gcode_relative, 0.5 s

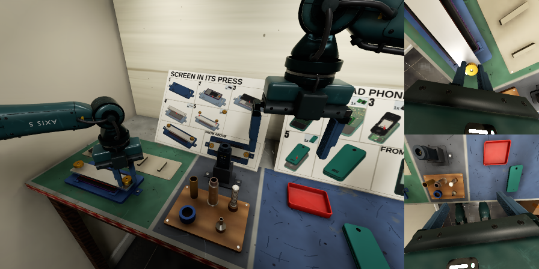R 407 -89 227, 0 0 -100, 0 -100 0, 110. L 444 292 41, 0 0 -100, 55 -84 0, 25. Base. Camera 118 16 415, 84 15 -52, 18 -98 0

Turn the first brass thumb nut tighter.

T2 G91 G1 X0.0 Y0.0 Z0.0 A0.0 B0.0 C0.0 S42.2
